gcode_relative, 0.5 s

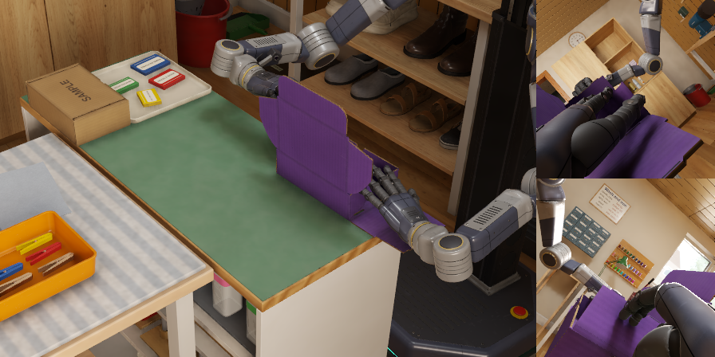R 499 -78 931, -8 72 -69, -8 69 72, 46, tips 16 23 126, 23 84 127, 6 84 125, -9 40 61, -21 39 55. L 472 188 825, -6 -65 -75, 16 74 -65, 49, tips 69 -88 86, 34 -146 93, 5 -157 97, -23 -148 93, -50 -127 77. Base. Camera 1479 1179 1954, -47 -65 -59, -82 57 1

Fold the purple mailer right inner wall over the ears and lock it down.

T1 G91 G1 X-1.7 Y16.2 Z-3.0 A-4.7 B-0.6 C0.0 S61.1
T1 M100 (thumb) -1.7 -18.8 0.0
T1 M100 (index) 0.9 5.6 -1.3
T1 M100 (middle) -0.1 2.9 0.5
T1 M100 (ring) 0.1 -0.1 5.3
T1 M100 (little) -0.9 0.0 4.5
T2 G91 G1 X0.0 Y0.0 Z0.0 A0.0 B0.0 C0.0 S48.3
T2 M100 (index) 0.5 -3.9 -5.3
T2 M100 (little) 0.2 1.0 0.1
